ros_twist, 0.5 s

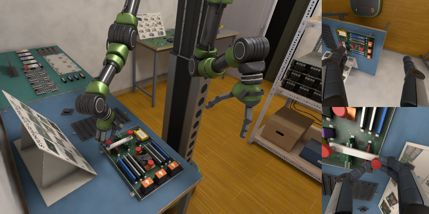R 507 71 91, 3 0 -100, 96 28 3, 14, tips 0 -16 144, 12 15 146, -12 15 146. L 257 435 304, 19 -26 -95, 4 97 -25, 126, tips 0 75 146, 12 -74 147, -12 -74 146. Base. Camera 814 629 702, -61 -55 -57, -70 71 7

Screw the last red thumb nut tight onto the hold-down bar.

right_twist: {linear: {x: 0.001, y: 0.002, z: 0.000}, angular: {x: 0.04, y: 0.03, z: -2.08}}
right_gripper: {position: 0.000}
right_thumb: {thumb_x: 0.000, thumb_y: 0.000, thumb_z: 0.000}
right_index: {index_x: 0.000, index_y: 0.000, index_z: 0.000}
right_middle: {middle_x: 0.000, middle_y: 0.000, middle_z: 0.000}
left_twist: {linear: {x: 0.000, y: 0.000, z: 0.000}, angular: {x: 0.00, y: 0.00, z: 0.00}}
left_gripper: {position: 0.126}
left_thumb: {thumb_x: 0.000, thumb_y: 0.000, thumb_z: 0.000}
left_index: {index_x: 0.000, index_y: 0.000, index_z: 0.000}
left_middle: {middle_x: 0.000, middle_y: 0.000, middle_z: 0.000}
cmd_vel: {linear: {x: 0.000, y: 0.000}, angular: {z: 0.000}}
